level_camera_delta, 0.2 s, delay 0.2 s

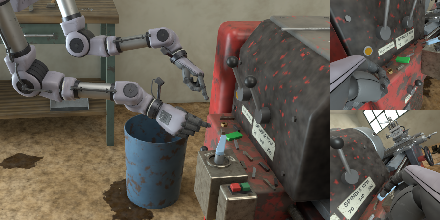R 152 660 1255, 89 38 26, 32 -8 -94, 24, tips 15 19 124, 23 73 126, 5 44 74, -11 40 66, -27 38 60. L 129 674 1490, -3 91 -42, -95 10 29, 0, tips 32 -78 95, 26 -107 124, 5 -40 64, -11 -37 59, -27 -36 55. Base. Camera 744, 2 44 90, 100 -6 0

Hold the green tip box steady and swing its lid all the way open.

R530537534522488507501t500500500i500500500m500500499r500500500l500500500 L509507480495508490500t500500500i500496498m500500500r500500500l500500500 B500500500
